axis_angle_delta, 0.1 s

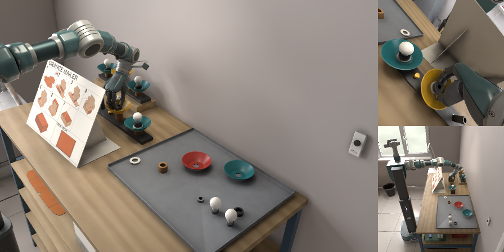R 97 -681 94, 0 1 -100, -12 99 0, 23, tips 14 27 124, 24 66 125, 6 65 124, -9 40 59, -21 40 53. Base. Camera -927 173 787, 51 -68 -52, -79 -62 3

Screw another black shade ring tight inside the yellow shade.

position: -0.1 -0.1 0.0; rotation: 0.00 0.00 -1.00 28.5; gripper: 0.9; thumb: 0.4 2.2 -0.7; index: -0.1 -0.9 -0.2; middle: 0.0 -0.8 -0.3; ring: 0.0 0.1 -0.1; little: 0.0 0.1 -0.1
base: 0.0 0.0 0.0
